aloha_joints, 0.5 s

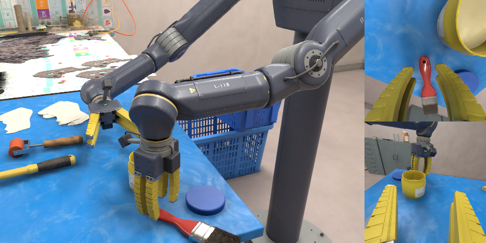R joints 45 19 -42 43 -74 76 -123, 734 -93 91, 21 96 -17, 98 -22 0, 110. L joints 57 1 -29 35 60 -108 -19, 761 146 34, 0 0 -100, -94 -35 0, 47. Camera 1077 643 523, -55 -71 -44, -79 61 0
[1.000, 0.013, -0.515, 0.616, 1.042, -1.886, -0.336, 0.43, 0.785, 0.334, -0.738, 0.744, -1.294, 1.333, -2.140, 1.00]

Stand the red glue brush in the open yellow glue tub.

[1.024, -0.014, -0.548, 0.454, 0.983, -1.715, -0.427, 0.07, 0.787, 0.332, -0.738, 0.738, -1.294, 1.335, -2.144, 1.00]
